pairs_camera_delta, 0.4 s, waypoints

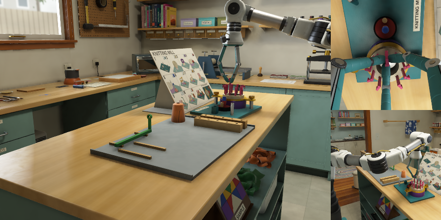R 280 -129 1300, -2 98 22, -33 -21 92, 3, tips 0 -6 199, 8 5 199, -8 5 199. Camera 311, -1 -97 -23

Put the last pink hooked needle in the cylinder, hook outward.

position x=+0 y=+10 z=+2 rotation rx=+0.1 ry=+0.0 rz=-0.3 grip=-3 thumb thumb_x=+0 thumb_y=+7 thumb_z=-3 index index_x=-8 index_y=-6 index_z=-4 middle middle_x=+8 middle_y=-5 middle_z=-3
